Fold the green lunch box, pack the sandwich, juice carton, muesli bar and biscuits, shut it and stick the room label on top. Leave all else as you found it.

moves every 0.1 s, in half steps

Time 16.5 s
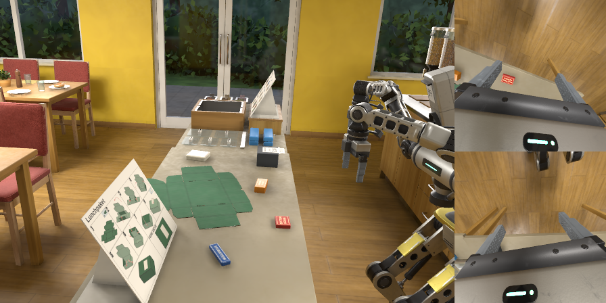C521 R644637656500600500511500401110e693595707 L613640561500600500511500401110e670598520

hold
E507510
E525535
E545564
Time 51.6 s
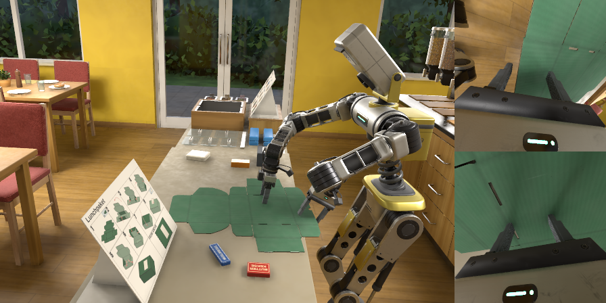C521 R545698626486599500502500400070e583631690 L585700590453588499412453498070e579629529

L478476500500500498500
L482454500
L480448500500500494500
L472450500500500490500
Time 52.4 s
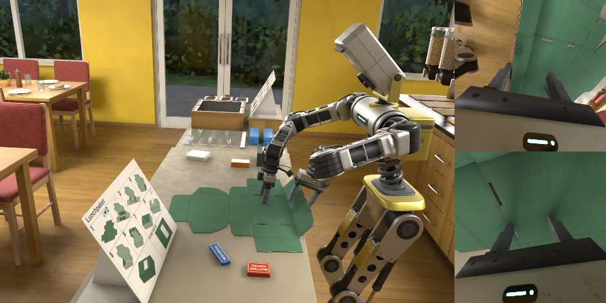C521 R545698626485599500501500400070e583632690 L574684589467594499406467499071e578615521

L442484497500498470500
L444486500500498472500
L436492499502500490500e496480504
L426502499502500510500e496488506
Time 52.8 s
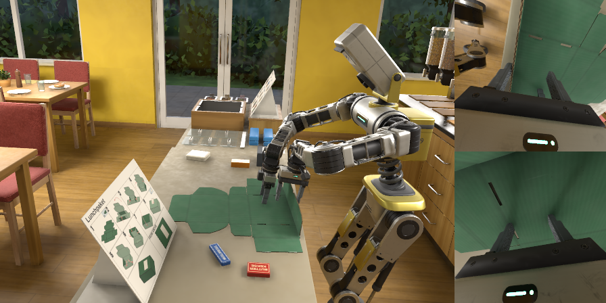C521 R545698626485599500501500400070e583632690 L562681589484599499401484498071e577610520

L426522499500500518500
L434540499500500520500
L454546500500500518500
L472546500500500514500
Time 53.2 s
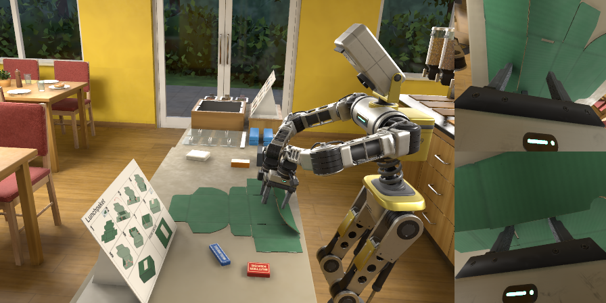C521 R545698626485599500501500400070e583632690 L550686589472596500404472499071e577612521

L478552498500498512500
L480556498500498510500
L484552498
L488544498
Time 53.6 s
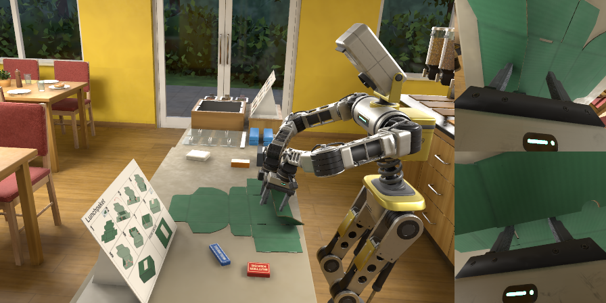C521 R545698626484599500501500400070e583632690 L548688589469595500405469499070e577614522

R494506500500500498500 L496502500500500498500
hold
L498498502
R502506502
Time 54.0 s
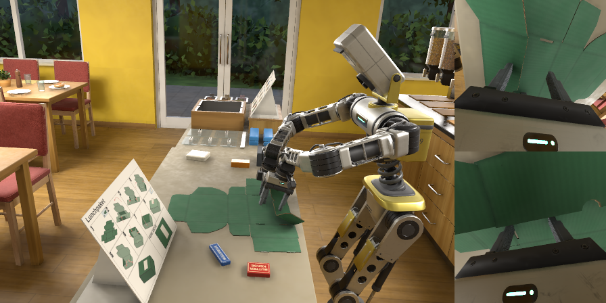C521 R544698626485599500501500400070e583632690 L548688589471596500404471499070e577613522

hold
hold
L506496500500500498500
L512484498500502494500
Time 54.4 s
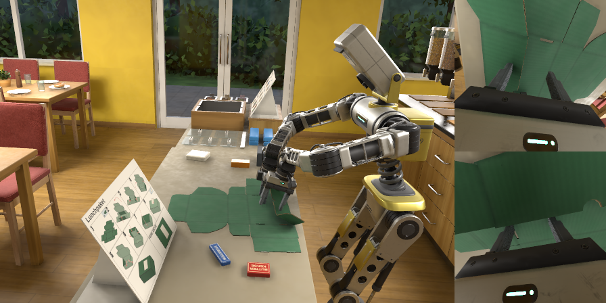C521 R544698626484599500501500400070e583632690 L548688589470595500405470499070e577613522

L524478498500502490500
L538476498500500488500
L552482500500500486500
L558490500500500486500
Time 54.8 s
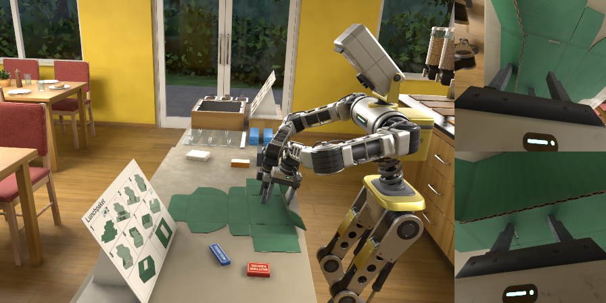C521 R544698626484599500501500400070e583632690 L556682589479598500402479500070e578611520

L538496500500500490500
hold
L500502500
hold
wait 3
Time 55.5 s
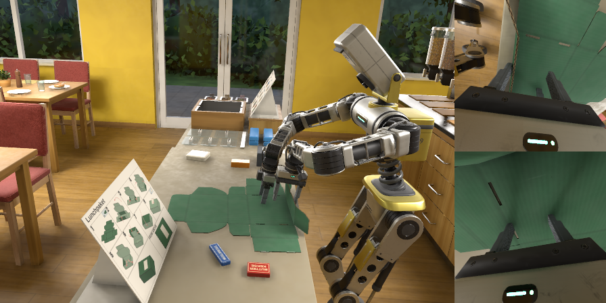C521 R544698626484599500501500400070e583632690 L561681589484599500401484500070e578611519

L498504500
hold
hold
hold
L524522472500500498500
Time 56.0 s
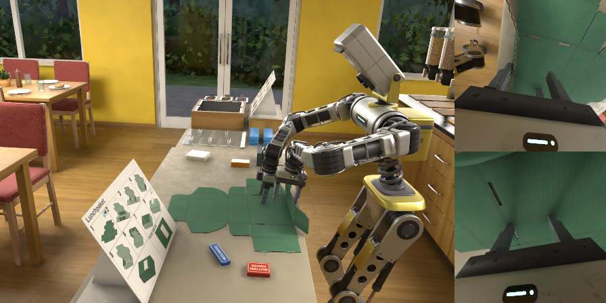C521 R544698626484599500501500400070e583632690 L561682589484599500401484500070e578611519

L547542440e528512450
L543542420500500496500e541506430
L529532414e549502426
L519528410500500496500e557500424
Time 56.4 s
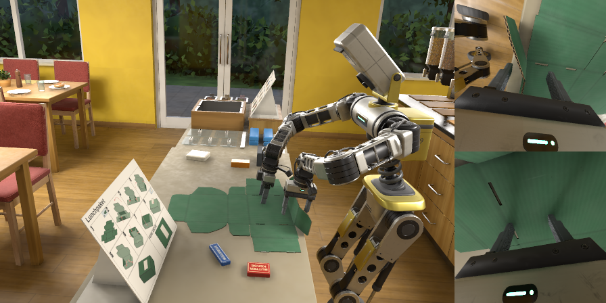C521 R544698626484599500501500400070e583632690 L569690573486599500401486500070e586613505

L507522412500500496500e557492432
L475510434
L442498457
L430494481
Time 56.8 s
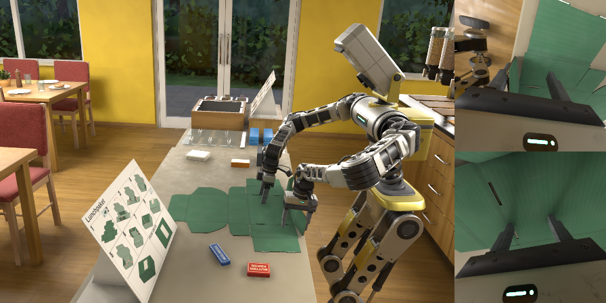C521 R544698626484599500501500400070e583632690 L565692558488599500401488500070e594610496

L434492499
L438492517
L442494531500500498500
L450496548500500496500
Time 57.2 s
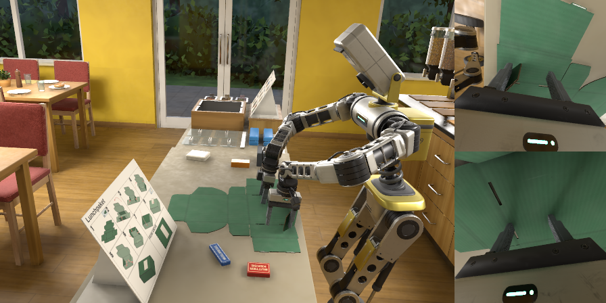C521 R544698626484599500501500400070e583632690 L551691561489599500401489500070e589610502

L459496558500500496500
L473498562500500496500
L489502562500500494500e468504556
L505504562500500492500e474502550
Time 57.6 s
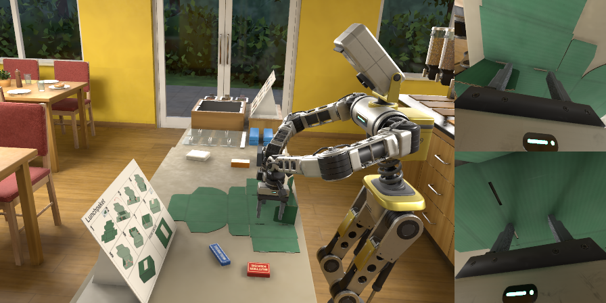C521 R544698626484599500501500400070e583631690 L545691574493600500400493500070e581612514

L515504560500500494500e478506548
L528506552500500494500
L534506544500500494500
L532506530
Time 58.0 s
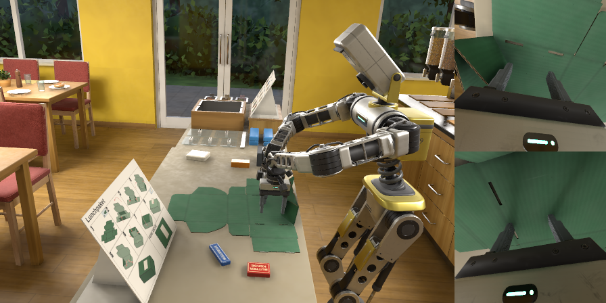C521 R544698626484599500501500400070e583632690 L550692586498600500400498500070e577613523

L526504518
L516502508
L502500500
L474498478500500502500
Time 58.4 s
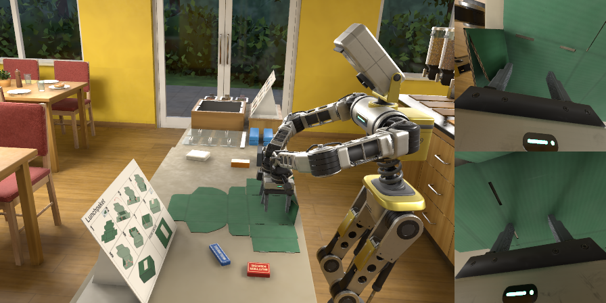C521 R544698626484599500501500400070e583632690 L554692588498600500400498500070e577614524

L452494458500500504500
L456492444500500506500
L471494436500498508500
L483496428502490508500e524488448
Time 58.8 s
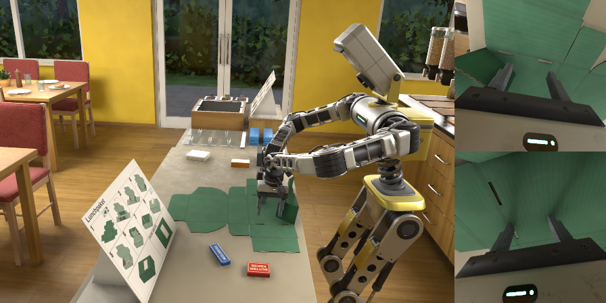C521 R544698626484599500501500400070e583632690 L545691577494600500400494500070e580612516

L489496428502480504500e528486446
L482494446502462500500e518492468
L470494466504444496500
L464494478506436494500
